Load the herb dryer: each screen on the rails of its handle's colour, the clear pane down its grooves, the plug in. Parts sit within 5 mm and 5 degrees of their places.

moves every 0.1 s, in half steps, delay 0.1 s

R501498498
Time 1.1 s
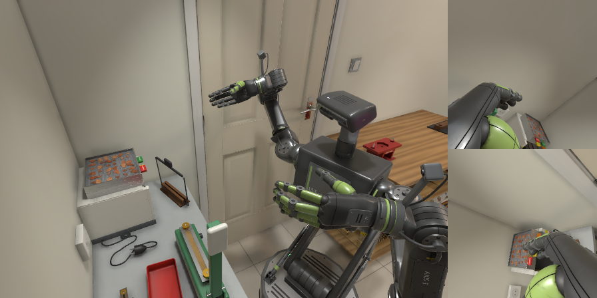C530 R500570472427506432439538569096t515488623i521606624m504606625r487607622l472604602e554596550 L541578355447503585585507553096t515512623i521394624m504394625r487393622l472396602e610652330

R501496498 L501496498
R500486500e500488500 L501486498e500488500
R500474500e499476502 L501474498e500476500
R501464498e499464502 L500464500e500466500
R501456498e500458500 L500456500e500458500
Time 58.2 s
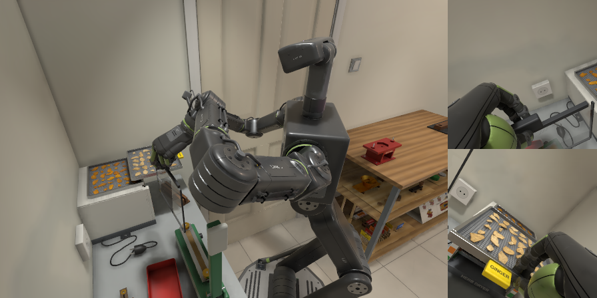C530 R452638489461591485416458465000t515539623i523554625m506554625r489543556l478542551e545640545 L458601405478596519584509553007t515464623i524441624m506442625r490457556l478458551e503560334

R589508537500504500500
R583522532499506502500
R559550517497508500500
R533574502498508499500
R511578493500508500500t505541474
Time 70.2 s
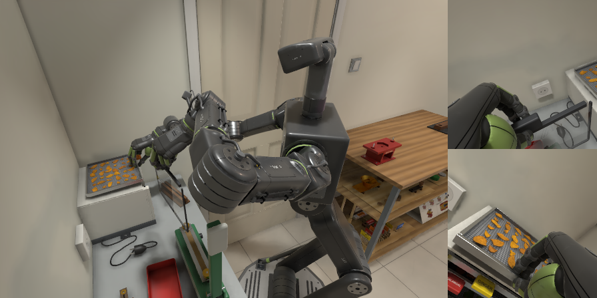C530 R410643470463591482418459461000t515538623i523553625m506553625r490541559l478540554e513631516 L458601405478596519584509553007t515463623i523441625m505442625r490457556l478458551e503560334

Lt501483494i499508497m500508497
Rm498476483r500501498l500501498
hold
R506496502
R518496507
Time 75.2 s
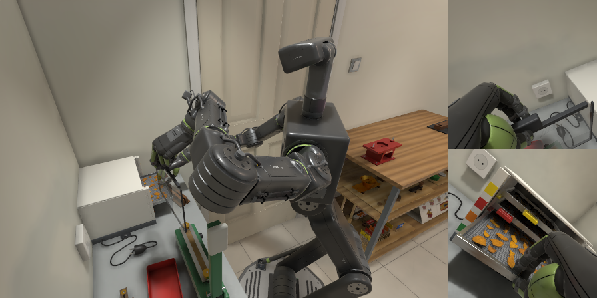C530 R428677480462591483418458460000t515538623i523552625m506553625r490543556l478542551e535648529 L458601405478596519584509553007t515463624i523441625m505442625r490457556l478458551e503560334

R452498480t506541476m498474480
R460500485502500501500
R468502488
R477502493
R486504498t503532484i495481490m498480486
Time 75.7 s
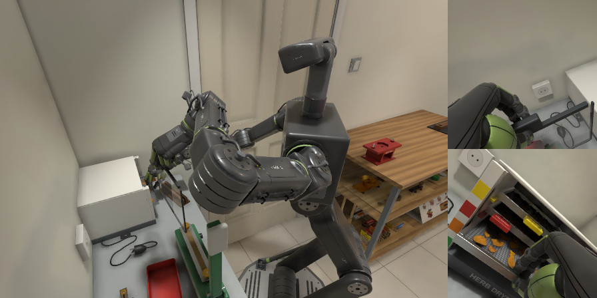C530 R418678475462591483418459460000t515538623i523552625m506553625r490543556l478542551e525644521 L458601405478596519584509553007t515463624i523441625m505442625r490457556l478458551e503560334

R495502503t501512496i499493497m499492496
Rt500499500i500501500m500501500
Rt500497500i499503500m500503500
R502498507t499496500i499505500m500505500
Rt499493500i500510499m500510499r500498504l501498502
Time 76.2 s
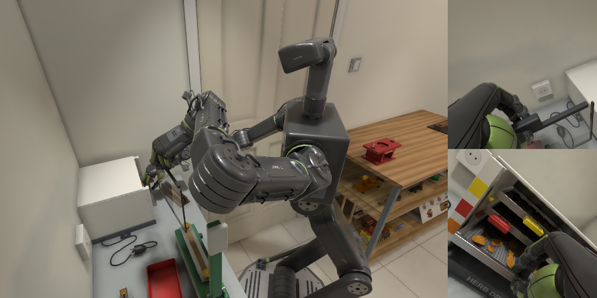C530 R417679475462591484418458460006t515534624i524556625m506556625r490543556l478542551e525644521 L458601405478596519584509553007t515463624i523441625m505442625r490457556l478458551e503560334

Rt499493501i500509500r500499503l500499503
Rt500497501i500506500m500505500r500498507l501498506
Rt500500501r500499504l500499504
R504492498497504500500t501502500i500499500
R509486502493506505500r500500502l500500502
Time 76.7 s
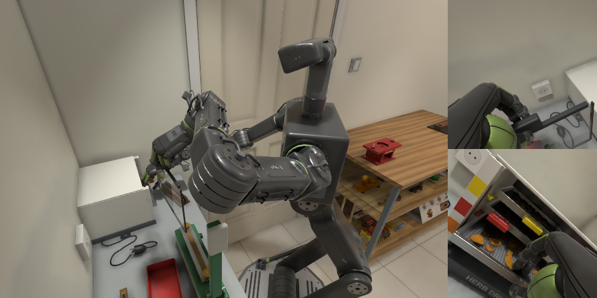C530 R417678475461591483418458461019t515529625i524564625m506564625r490540562l478539557e525645521 L458601405478596519584509553007t515463624i523441625m505442625r490457556l478458551e503560334

R525486514492508512500r500500502
R540492534490512518500
R541502556489514522500r500500502l501500502
R534510574491514523500r500500502
R522520573491514523500
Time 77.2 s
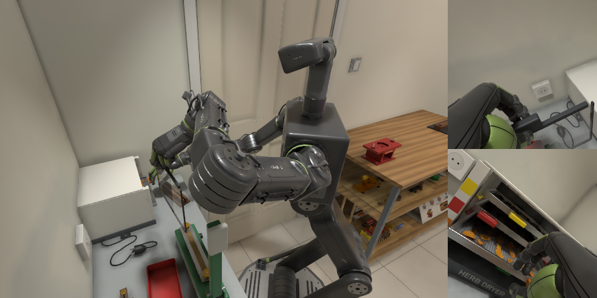C530 R424678486445581482423442474018t515530624i524563625m506563625r490540565l479539559e540654527 L458600405478596519584509553007t515463624i523441625m505442625r490457556l478458551e503560334

R506528561492514525500
R496526536493514523500
R488518511495514522500
R480508493496512520500
R472502484497508516500
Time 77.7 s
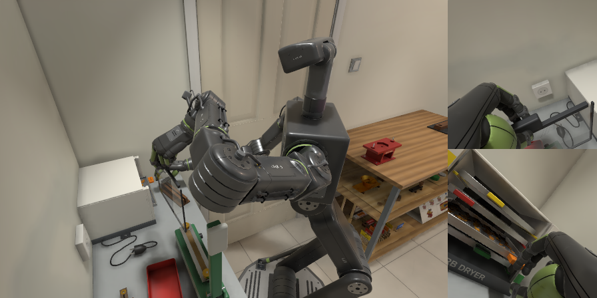C530 R422683494427567485434426486018t515530624i524563625m506563625r490540566l479539560e546660520 L458601405478596519584509553007t515463624i523441625m505441625r490457556l478458551e503560334

R463498479
R458498478
R458498478500502500500
R462498480i500502500
R464496480
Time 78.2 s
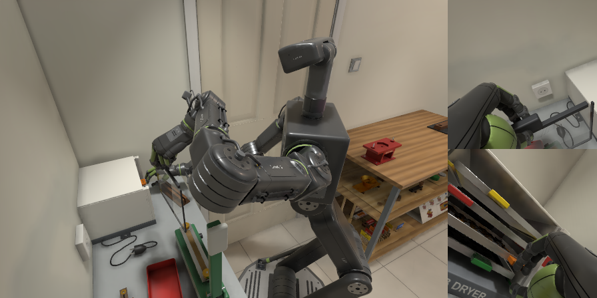C530 R411684489425564487437424488017t515530624i524562625m506563625r490540566l479539560e535657512 L458601405478596519584509553007t515463624i523441625m505441625r490457556l478458551e503560334

R467496483i500502501
R478496489
R488496495
R493498496i501507502
R495498496i502509502m501502501 Lm500509496
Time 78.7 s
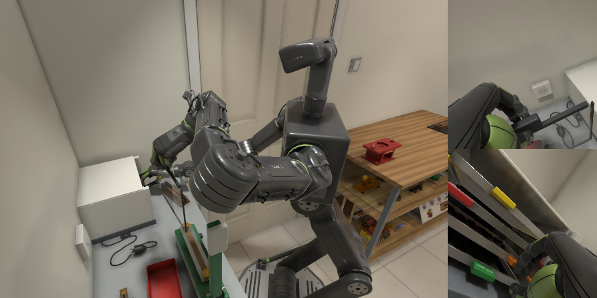C530 R406683487425564487437423489013t515530624i523557624m506561624r490540566l479539560e528653509 L459600406478596519584509553007t515463624i523441625m505442625r490457556l478458551e503560334

Ri502511503
Ri502512503m501503502
R498498496t500499500i502515503m501505502
R508496499i502516503
R523492504i502517503m500506502
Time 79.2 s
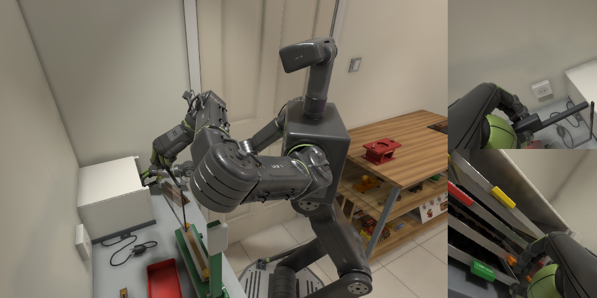C530 R407683487425565487437424489019t515530624i524563625m507565626r490540566l479539560e529654510 L458601406478596519584509553007t515463624i523441625m506442625r490457556l478458551e503560334

R545484512m500502500
R566480522498500499500t500494500i501516501m499505499 L504494501
R580474526494500495500t500482500i499514499m499515499 L498490512500502500500
R586466529491500489500i499508498 L488486524
R586458529486500483500i499502499m500511500 L473484538500502500500
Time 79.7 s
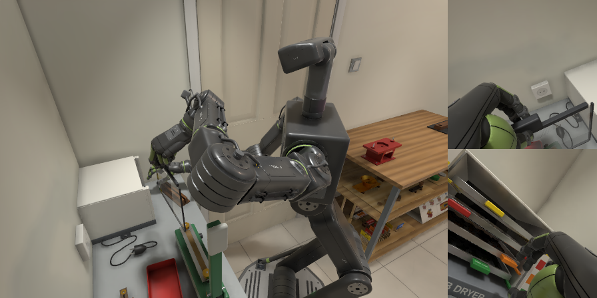C530 R423678492427567484433426491049t515516624i524584626m506578625r490540566l479539560e548664515 L457599407479596519585508552007t515463624i523441625m506442625r490457556l478458551e501559336

R583452529483500477500 L460480550502504501500
R582450527481500473500 L452480559502506501500
R582450527479502472500 L451484564e471482562
R583450526478502471500 L451488566499504502500e471482568
R584448527478500471500 L453490568499504502500
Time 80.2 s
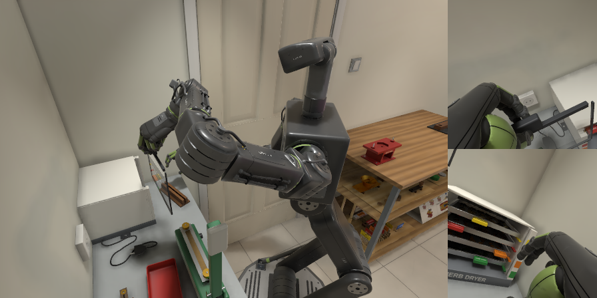C530 R446665498444578472418443504055t515512624i524582625m506582625r490540566l479539560e564666522 L444596424480596520587508549007t515463624i523441625m506442625r490457556l478458551e494555351

R583448526478500471500 L453494568499504502500
R581450525478500471500 L452496569
R581452525478500471500 L452498569498502499500
R579452525479500472500 L453498568498504499500
R571456521480500475500 L453498565e486506578
